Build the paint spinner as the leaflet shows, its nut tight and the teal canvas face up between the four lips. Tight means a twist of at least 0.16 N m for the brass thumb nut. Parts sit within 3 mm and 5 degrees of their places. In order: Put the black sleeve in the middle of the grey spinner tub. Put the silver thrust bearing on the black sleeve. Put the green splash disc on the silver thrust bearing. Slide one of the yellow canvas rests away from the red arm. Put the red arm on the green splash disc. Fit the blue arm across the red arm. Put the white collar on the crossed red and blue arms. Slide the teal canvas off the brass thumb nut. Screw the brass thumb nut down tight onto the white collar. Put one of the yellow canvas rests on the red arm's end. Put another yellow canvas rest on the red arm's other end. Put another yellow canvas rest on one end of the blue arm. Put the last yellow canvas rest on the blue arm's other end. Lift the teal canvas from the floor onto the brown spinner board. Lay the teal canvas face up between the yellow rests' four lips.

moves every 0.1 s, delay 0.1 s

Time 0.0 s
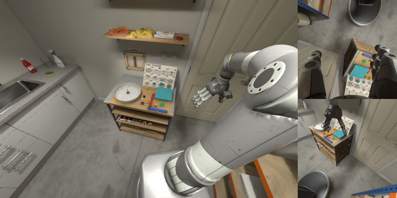C547 R602627364500600500400500491152t500408676i530590678m500590678r470590678e560525281

hold
B501500503
B504500511
B508500523
B512500535
R498500501 B516501545
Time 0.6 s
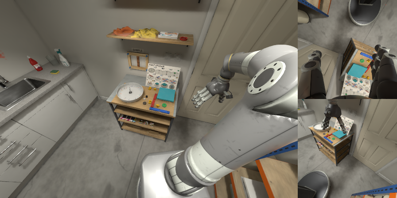C547 R602627364500600500400500491152t500408676i530590678m500590678r470590678e560525280

R498500501 B519501554
B521501560
B523501566
B525502572
B527502575
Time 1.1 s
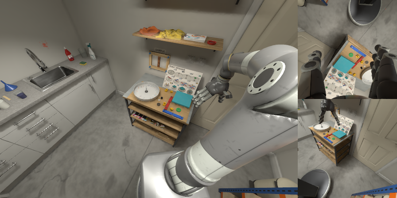C547 R602627365500600500400500491152t500408676i530590678m500590678r470590678e561525279

B527502575
B527502575
B526502574
B524502569
B523502564
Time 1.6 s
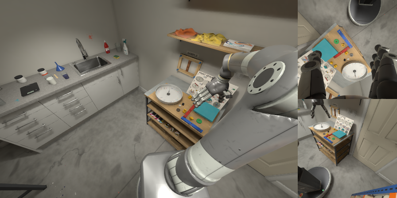C547 R602627364500600500400500491152t500408676i530590678m500590678r470590678e561525279

B521501557
B517501549
B514501541
B511501531
R501500499 B507501519
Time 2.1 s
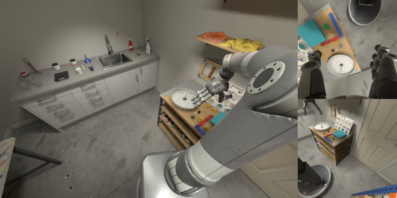C547 R602627365500600500400500491152t500408676i530590678m500590678r470590678e560525280

hold
B502501496
B505500485
B509500473
R501500501 B513500462
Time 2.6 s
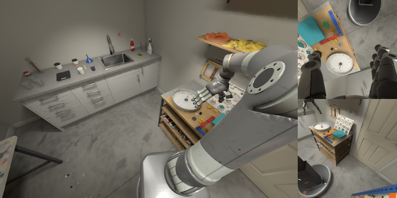C547 R602627364500600500400500491152t500408676i530590678m500590678r470590678e560525281

R502500500 B516500452
B520499443
B522499435
B524499429
R501500499 B526499424
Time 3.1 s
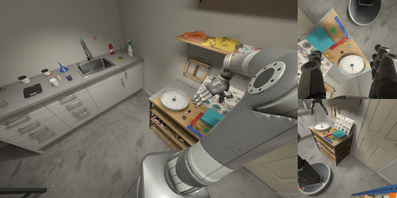C547 R602627364500600500400500491152t500408676i530590678m500590678r470590678e560525280

B527498420
B527498418
B527498421
B526498424
B525498428
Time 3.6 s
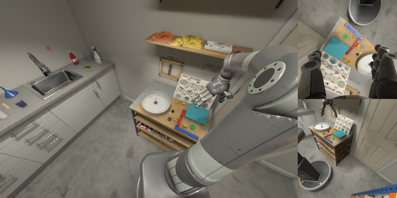C547 R603627364500600500400500491152t500408676i530590678m500590678r470590678e559525280

B523498434
B520499442
R499500500 B516499452
B513499461
B510499472
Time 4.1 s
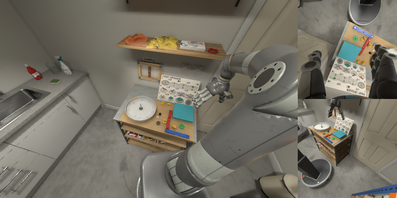C547 R602627364500600500400500491152t500408676i530590678m500590678r470590678e560525280

B506499485
R499499500
R498499500
hold
hold
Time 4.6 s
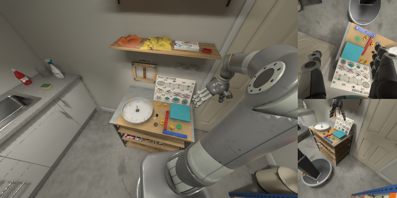C547 R602627364500600500400500491152t500408676i530590678m500590678r470590678e560525281

hold
hold
R495504499500501500500 B500500500
R488510499500502500500
R478518499500504500500
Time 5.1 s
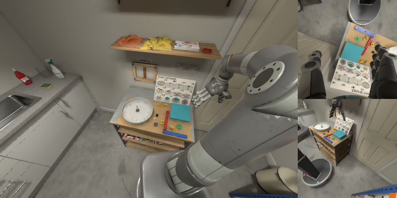C547 R600628364500600500400500492152t500408676i530590678m500590678r470590678e560525281

R469525499500506500500
R464529499500507500500
R462531498500508500500
R461532498500508500500
R461532498501507500500
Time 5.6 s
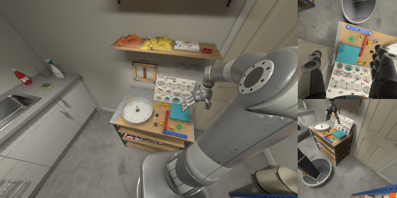C547 R582643363500600499400500505152t500408676i530590678m500590678r470590678e556525282

R461532498501507500500
R461532498500508500500
R463531498500508501500
R466529498501507501500
R474521498501505500500
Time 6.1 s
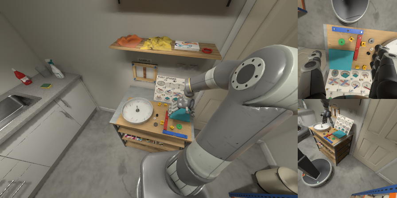C547 R561661362500600500402500520152t500408676i530590678m500590678r470590678e556526288

R483513499500503500500
R492506500500501501500
R498502500
hold
hold
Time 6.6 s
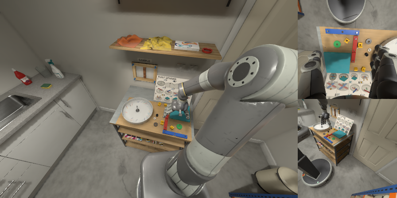C547 R555667362500600500403500523152t500408676i530590678m500590678r470590678e557527292

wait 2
R500500500
Ri500506497r500506497
Ri500517492r500517492
Ri500522488r500522488
Ri500522487r500522487
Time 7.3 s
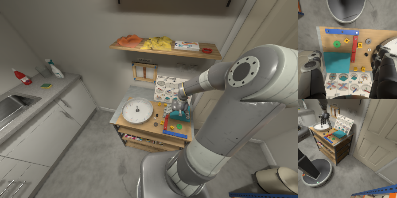C547 R555667362500600500403500523152t500408676i530596675m500590678r470596675e557527292

Ri500517488r500517488
Ri500513490r500513490
Ri500508493r500508493
hold
Rt500504500m500496500
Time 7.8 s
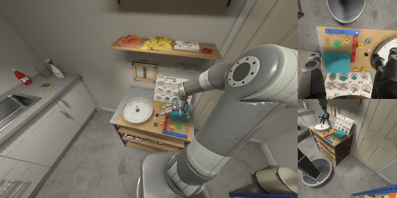C547 R555667362500600500403500523152t500407676i530623659m500590678r470623659e557527292

R497503503500497500500t500512500m500488500
R495507505500493500500
R494510507500490500500t500510499m500490499
R493511508500490501500t500508499m500490499e513508513
R493511508500490501500t500507500m500489500e513508513
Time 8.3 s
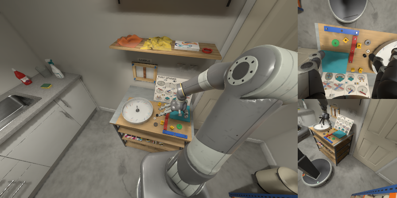C547 R553669364500600500401500514135t500419676i530625657m500577678r470625657e560529296

R493510508500489501500t500507500m500488500e510508513
R492510508501489500500t500507500m500487500e508507513
R492511508501490500500t500507500m500488500e508508514
R493511508500490501500t500508500m500488500e507509514
R493511509500489501500t500508499m500488500
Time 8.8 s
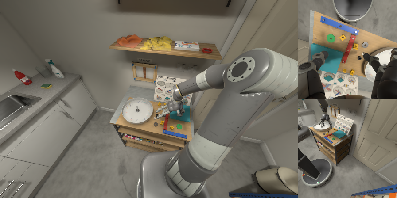C547 R549675368499600500400499494106t500430676i530625657m500559678r470625657e566534304

R493510509500489501500t500509500m500488496
R493510508500489501500t500509500m500488491
R493510508500490500500t500510500m500487484
R493511508500490500500t500510500m500488486
R492511508500489501500t500510500m500490491
